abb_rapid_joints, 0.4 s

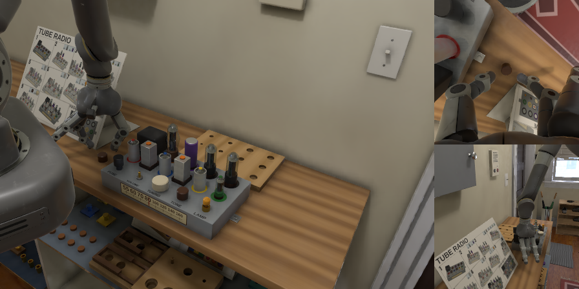R joints -42 49 8 108 -14 27 -94, 383 391 59, -4 3 -100, -77 64 5, 44, tips 0 -35 176, 30 125 157, 0 32 178, -30 125 157. Torso joints 884. Base. Camera 53 -463 610, 57 63 -52, 77 -63 7
MoveAbsJ [-42.4,49.1,7.6,108.1,-13.5,27.2,-93.8], vmax, fine, tool0;
g_MoveTo 43.9;
Set_thumb [0.0,-35.0,176.1];
Set_index [30.3,124.8,156.9];
Set_middle [0.0,32.2,177.7];
Set_ring [-30.3,124.5,157.2];
Set_torso [884.2];
Set_base [0.0,0.0,0.0];

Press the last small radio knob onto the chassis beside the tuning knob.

MoveAbsJ [-42.5,50.2,7.5,107.8,-13.5,26.1,-93.3], vmax, fine, tool0;
g_MoveTo 41.2;
Set_thumb [0.0,-32.0,175.1];
Set_index [30.3,124.9,157.2];
Set_middle [0.0,30.2,177.7];
Set_ring [-30.3,124.4,157.3];
Set_base [0.0,0.1,0.0];
